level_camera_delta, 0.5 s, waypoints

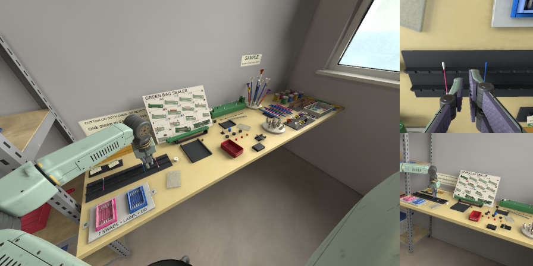R -248 502 438, -11 98 18, -86 0 -51, 8. Base. Camera 557, 0 59 80, 100 0 0

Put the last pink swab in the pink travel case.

R519507534503500501501 B500500500
